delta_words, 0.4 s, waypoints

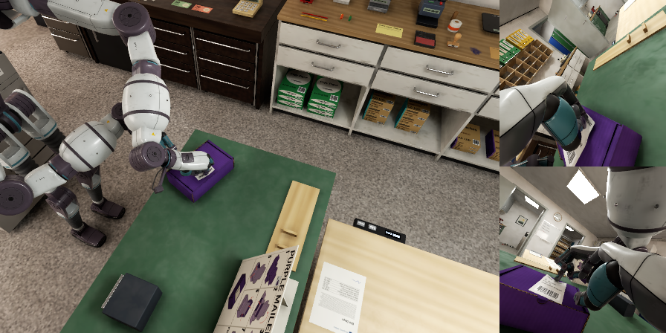R -252 922 703, 57 67 -47, 43 -73 -53, 32, tips 21 31 153, 30 84 155, 5 84 155. L -145 955 674, 13 93 34, -95 22 -23, 0, tips 29 -54 100, 26 -61 154, 8 -54 93. Base. Camera 1879, 2 81 59, 100 -3 0

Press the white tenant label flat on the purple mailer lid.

R right 13 down 23 near 29 tipnear 3 ccw 4 tipleft 5 open 1t500500500i500500500 L left 1 down 10 away 1 ccw 5 tipleft 2t500500500i501507498m500500500 B500500500
